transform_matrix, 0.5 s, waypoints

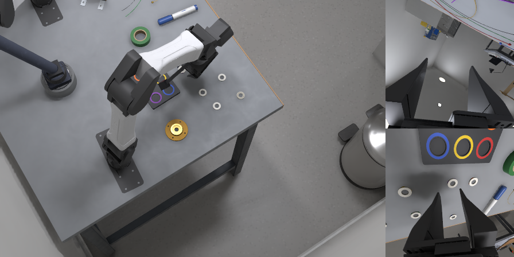R 344 -155 57, 3 34 -94, -41 86 30, 35. L 280 324 109, 93 -29 -22, 22 93 -30, 75. Camera 34 -789 1574, 16 29 -95, 89 -45 1
right matrix: -0.911 -0.411 0.032 0.344 -0.377 0.862 0.339 -0.155 -0.167 0.297 -0.940 0.057; gripper: 0.035
left matrix: -0.293 0.219 0.931 0.280 -0.228 0.929 -0.291 0.324 -0.928 -0.297 -0.223 0.109; gripper: 0.075

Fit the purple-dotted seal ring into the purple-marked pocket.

right matrix: -0.657 -0.750 0.070 0.353 -0.751 0.660 0.027 -0.117 -0.067 -0.035 -0.997 0.030
